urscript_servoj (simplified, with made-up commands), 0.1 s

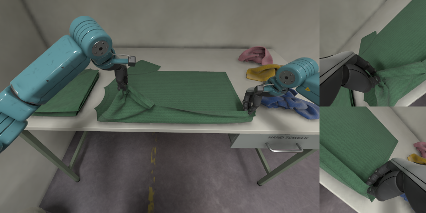R joints 71 54 -60 85 -117 74 -152, 575 -358 864, -25 1 -97, 97 -1 -25, 0, tips 12 45 122, 24 53 124, 4 58 126. L joints 78 26 -53 94 44 -98 48, 590 136 970, -12 0 -99, -99 2 12, 0, tips 22 -50 121, 23 -61 127, 5 -47 121. Torso joints 252. Base. Head 0 46. Camera 171 0 1307, 70 0 -72, 0 -100 0
right: servoj([1.2382, 0.9475, -1.0461, 1.4907, -2.0422, 1.2965, -2.6511])
right: rq_move(255)
right: set_thumb([0.012, 0.045, 0.122])
right: set_index([0.024, 0.053, 0.124])
right: set_middle([0.004, 0.058, 0.126])
left: servoj([1.3536, 0.4451, -0.9187, 1.6483, 0.7751, -1.7155, 0.8421])
left: rq_move(255)
left: set_thumb([0.022, -0.050, 0.121])
left: set_index([0.023, -0.061, 0.127])
left: set_middle([0.005, -0.047, 0.121])
set_torso([0.252])
set_base([0.000, 0.000, 0.0000])
set_head([0.0026, 0.8006])

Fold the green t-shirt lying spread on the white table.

right: servoj([1.2630, 0.9091, -1.0549, 1.4233, -2.0401, 1.3163, -2.6832])
right: set_thumb([0.019, 0.070, 0.109])
right: set_index([0.019, 0.036, 0.116])
right: set_middle([0.005, 0.044, 0.119])
left: servoj([1.3801, 0.3937, -0.9285, 1.4898, 0.7625, -1.6494, 0.7708])
left: set_thumb([0.019, -0.070, 0.109])
left: set_index([0.019, -0.035, 0.115])
left: set_middle([0.005, -0.047, 0.120])
set_head([0.0054, 0.8003])
